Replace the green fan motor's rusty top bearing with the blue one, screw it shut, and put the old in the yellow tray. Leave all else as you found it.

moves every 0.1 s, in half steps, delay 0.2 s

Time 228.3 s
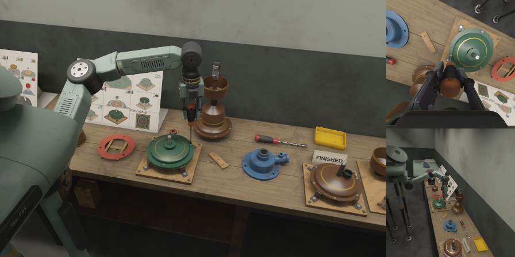C541 R503679475500600500404500473030e414634467

R500510500500480500500e501516508
R498504499500564500500
R498504499500610500500
R498504499499620502500
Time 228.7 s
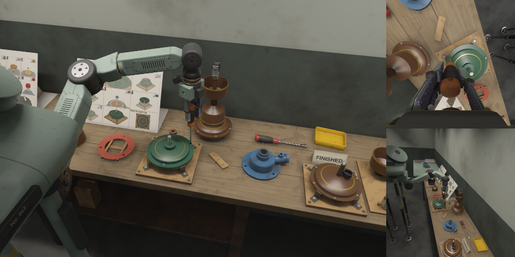C541 R503680475500600500433500426030e415635468

R498504499500620500500e501516506
R497504500500618500500
R496504502499620502500
R496504502499620502500
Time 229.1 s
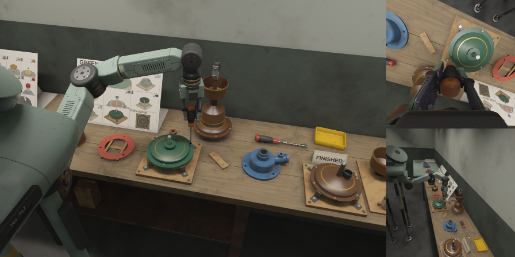C541 R503680475500600501400500496030e415640469

R496504502500618500500
R497504503500618500500
R497504503499618502500
R500504503500620503500e502508501
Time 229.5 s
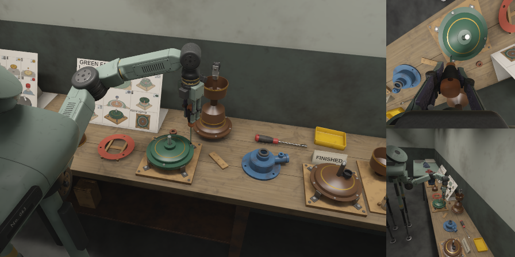C541 R502680475500600500431500572030e415644471

R499504502502620501500e497488497
R499504504500618500500
R499504504500618500500
R502504504502620501500e501498498
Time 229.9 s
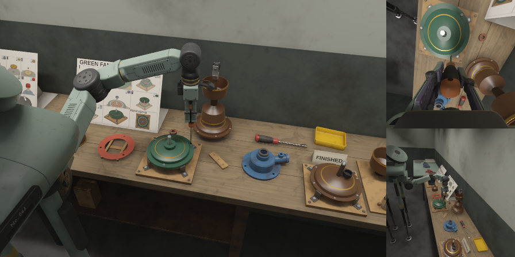C541 R502680476500600500507500600030e415645471

R502504504502618501500e499486494
R502504504500618500500
R502504504500618500500
R503504503502616501500e501496498
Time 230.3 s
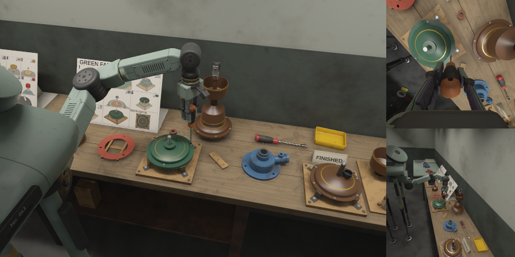C541 R502680476500600500579500561030e416644471

R503504500501618498500
R503504500501620498500
R504504501500620500500e504506501
R504504501500612500500e498488496
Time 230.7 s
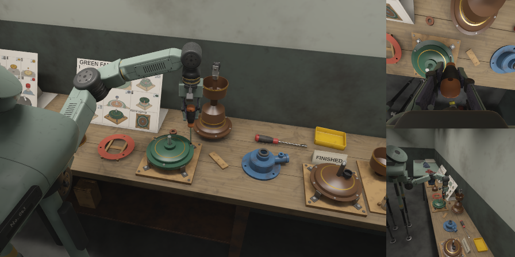C541 R502680476500600500598500483030e416645471

R503504500501570498500
R500504500501530498500
hold
hold
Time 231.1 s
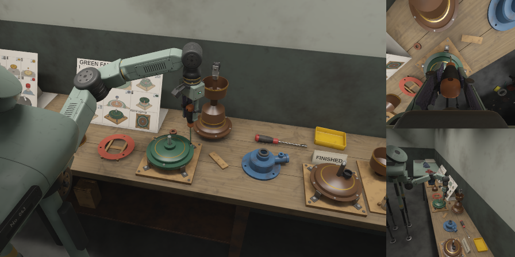C541 R503680476500600500563500422030e417644470

R502498501500480500500
R502492501500456500500
R500490500501422498500
R497494500503392500500
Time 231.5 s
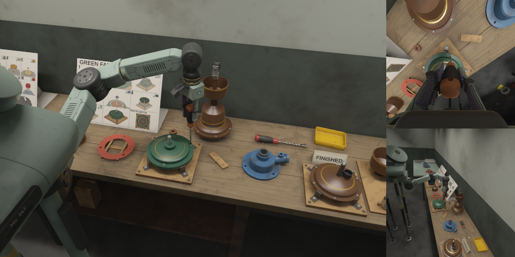C541 R503680476500600500564500423030e416644470

R494498501500378500500
R497500500500376500500
R498500499500374500500
R497498497500374500500e493466487
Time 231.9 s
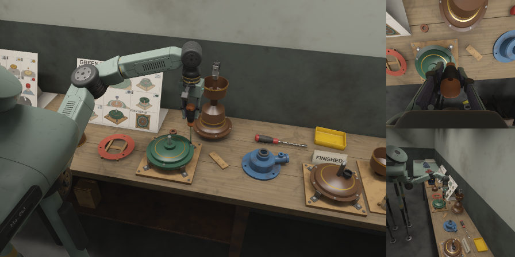C541 R502679476500600500598500481030e415640469

R497498497500374500500e492482494
R497498497501374498500e494492498
R498500499500374500500e497500500
R498500499500376500500e500502500
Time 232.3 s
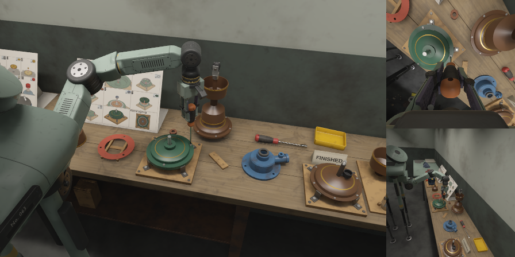C541 R502679476500600500576500565030e414635467

R500500497500378500500
R501500496500376500500e502502501
R503498497500374500500
R503500497500374500500e505508504
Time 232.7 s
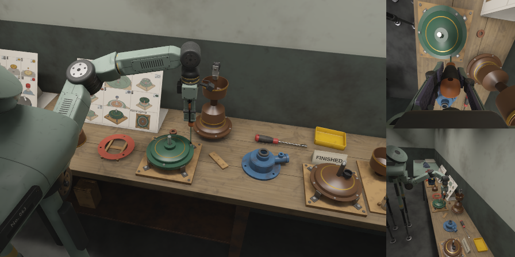C541 R502679476500600500497500600030e413634467

R501500498500376500500
R503500500500374500500e502506501
R502498501502374501500e503502500
R503500500500376500500
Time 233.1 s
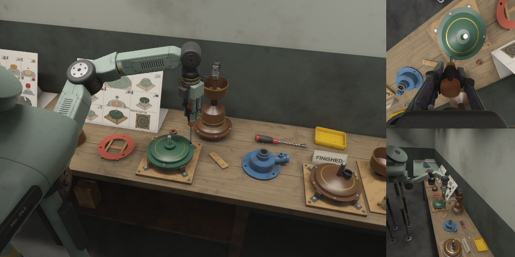C541 R502679475500600500420500561030e414635467

R503500500500376500500e503498500
R503500500500376500500
R503506503500380500500e503508503
R502510501500404500500e502516507
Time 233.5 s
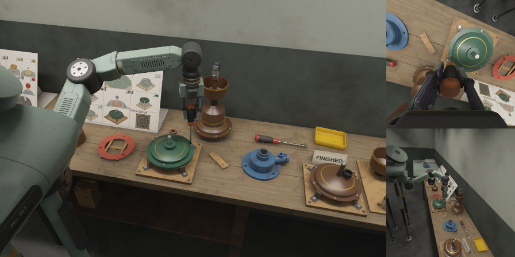C541 R503679475500600500403500476030e414634467

R500510500500482500500e502522510
R498504499500564500500e502522510
R498504499500608500500
R498504499500620500500e501518508
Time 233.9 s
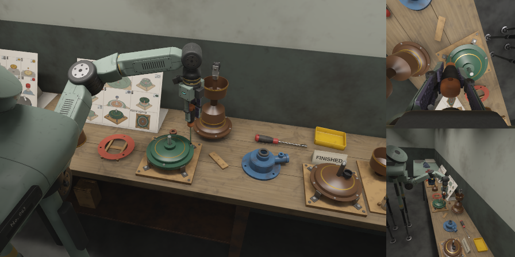C541 R503680475500600500432500426030e415636468

R497504500500620500500
R497504500500620500500
R497504500500620500500
R497504500500620500500
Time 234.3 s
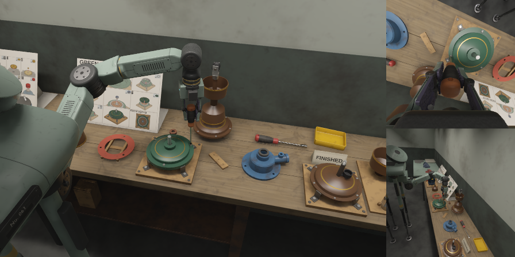C541 R503680475500600500400500496030e415640469

R497504503499618502500
R497504503499618502500
R497504503500622500500e497500500
R497504503500622500500
